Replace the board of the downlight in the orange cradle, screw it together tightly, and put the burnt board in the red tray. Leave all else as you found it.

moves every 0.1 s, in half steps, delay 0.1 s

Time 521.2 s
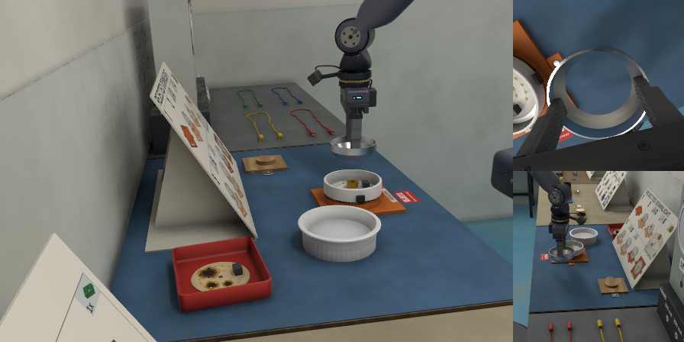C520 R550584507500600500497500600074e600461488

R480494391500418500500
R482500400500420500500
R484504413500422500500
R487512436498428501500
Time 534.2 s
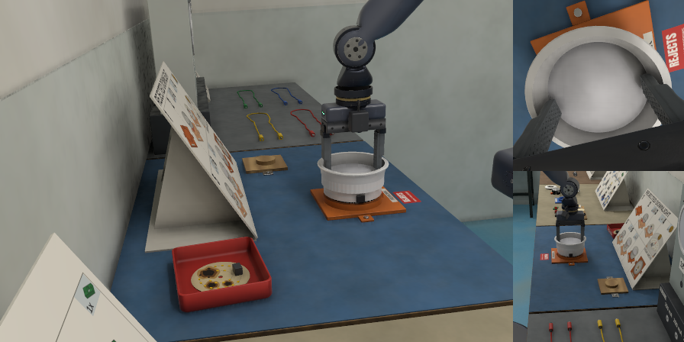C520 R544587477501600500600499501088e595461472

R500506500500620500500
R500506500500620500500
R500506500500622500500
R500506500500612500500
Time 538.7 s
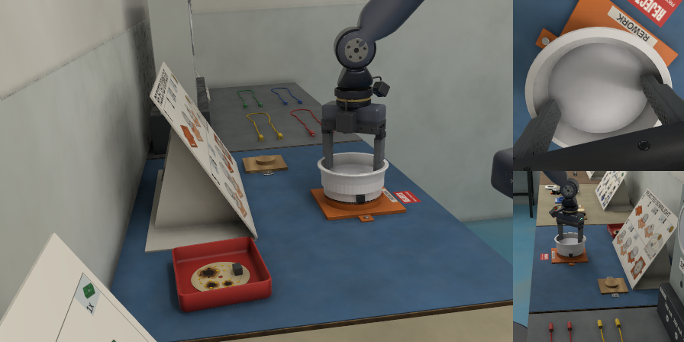C520 R544588477500600500579500439088e595461472

R500498500498546501500
R502502499498526501500
hold
hold
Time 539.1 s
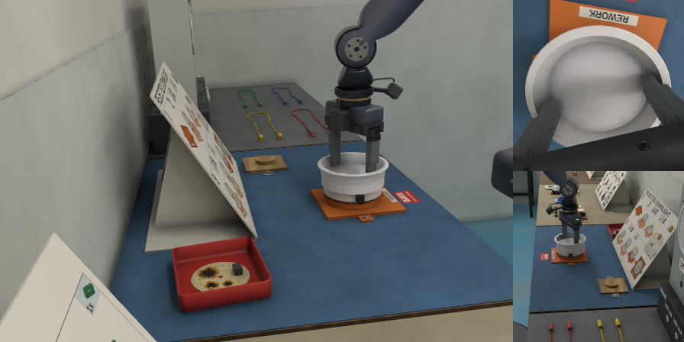C520 R544587477500600500555500416088e596461472

R502502499499508498490
hold
hold
hold
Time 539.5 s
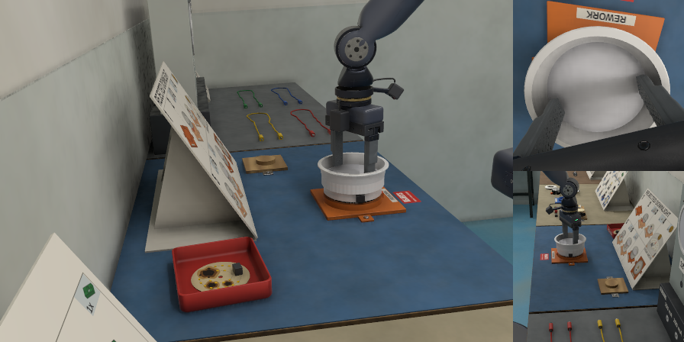C520 R544588477500600500553500415079e596461472

R501496502
R501476502
R503452500
R507428499
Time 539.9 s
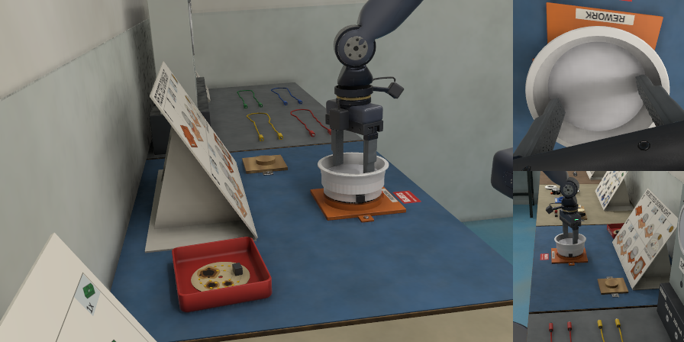C520 R544586477501600500551500414079e597461472

R514414499
R536414497
R557430495
R565460495
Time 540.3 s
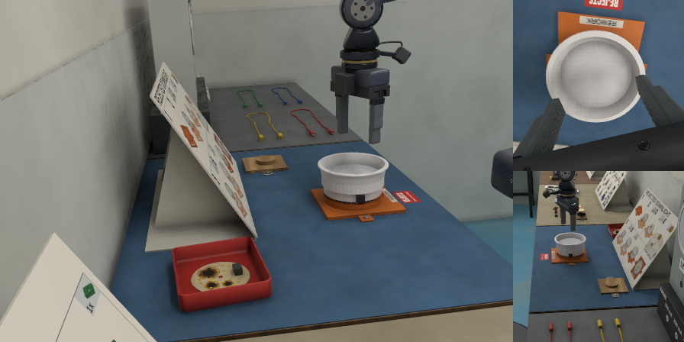C520 R548569476500600500551500414079e611453471

R557486495
R533498497
hold
hold
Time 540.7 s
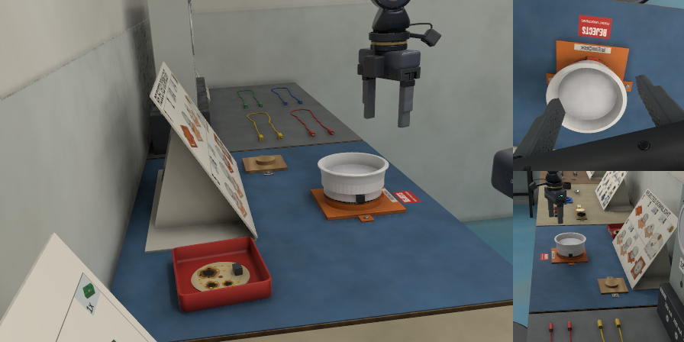C520 R559563475500600500551500414079e623449470

hold
hold
hold
hold
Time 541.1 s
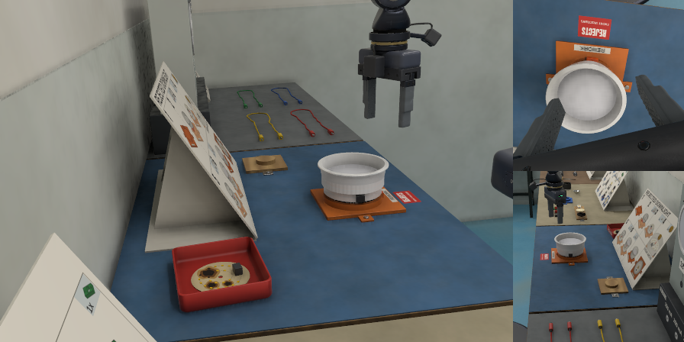C520 R559563475500600500551500414079e623449470

hold
hold
hold
hold
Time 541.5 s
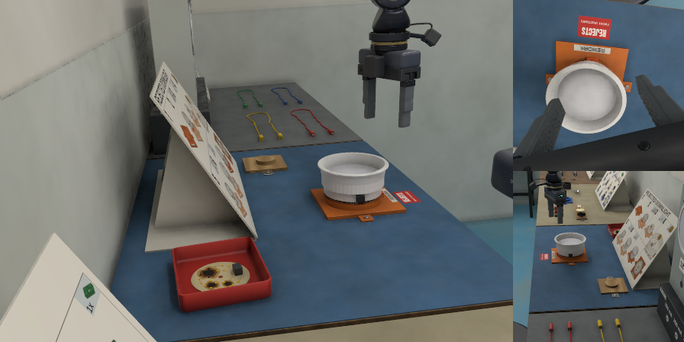C520 R559563475500600500551500414079e623449470

hold
hold
hold
hold
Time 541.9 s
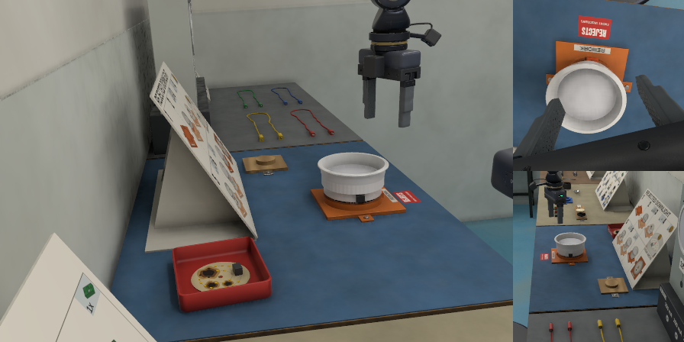C520 R559563475500600500551500414079e623449470

done
